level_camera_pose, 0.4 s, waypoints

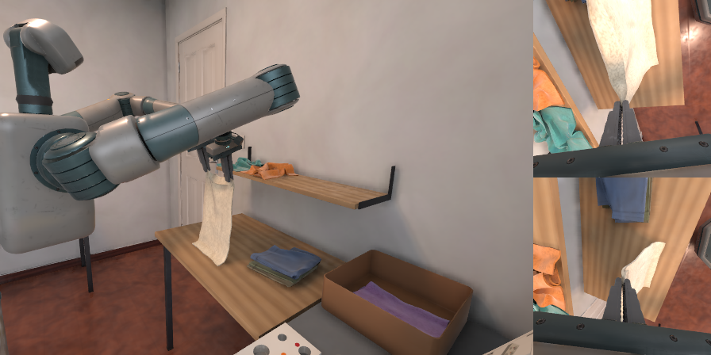R -143 204 1034, 8 91 41, -72 34 -60, 4. L -269 193 1184, 14 91 39, -81 34 -49, 4. Base. Camera 564, 1 19 98, 100 -4 0
R464551509508591541428534440004 L433548546514591539419534451004 B500500500

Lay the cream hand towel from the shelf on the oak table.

R488574528511590543428537441004 L456571566517589542420537452004
